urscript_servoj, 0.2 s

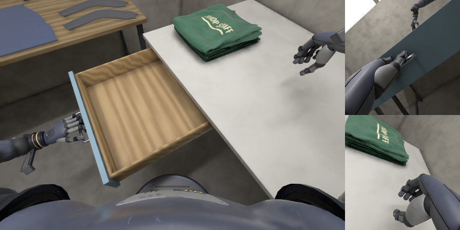R joints 59 91 -49 121 73 -63 35, 479 -400 928, 9 -1 -100, 100 -1 9, 30, tips 15 25 124, 21 69 125, 4 70 125, -12 70 121, -28 72 109. L joints 25 78 -80 80 16 71 33, 362 358 672, 31 -67 -67, -28 61 -74, 0, tips 64 -96 80, 23 -80 104, 4 -82 111, -14 -78 106, -32 -70 91. Torso joints 557. Base. Head 0 60. Camera 116 2 1251, 50 0 -87, 0 -100 0
servoj([1.0327, 1.5878, -0.8499, 2.1177, 1.2682, -1.1029, 0.6179]) # right
rq_move(176) # right
set_thumb([0.015, 0.025, 0.124]) # right
set_index([0.021, 0.069, 0.125]) # right
set_middle([0.004, 0.070, 0.125]) # right
set_ring([-0.012, 0.070, 0.121]) # right
set_little([-0.028, 0.072, 0.109]) # right
servoj([0.4397, 1.3688, -1.3984, 1.3930, 0.2747, 1.2344, 0.5693]) # left
rq_move(255) # left
set_thumb([0.064, -0.096, 0.080]) # left
set_index([0.023, -0.080, 0.104]) # left
set_middle([0.004, -0.082, 0.111]) # left
set_ring([-0.014, -0.078, 0.106]) # left
set_little([-0.032, -0.070, 0.091]) # left
set_torso([0.557])
set_base([0.000, 0.000, 0.0000])
set_head([-0.0017, 1.0484])

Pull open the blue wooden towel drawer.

servoj([1.0305, 1.5914, -0.8524, 2.1152, 1.2705, -1.0959, 0.6147]) # right
set_thumb([0.015, 0.024, 0.124]) # right
servoj([0.4171, 1.3370, -1.3869, 1.3711, 0.3299, 1.2873, 0.5354]) # left
set_thumb([0.064, -0.096, 0.079]) # left
set_middle([0.004, -0.101, 0.113]) # left
set_little([-0.032, -0.067, 0.090]) # left
set_base([0.000, 0.000, 0.0001])
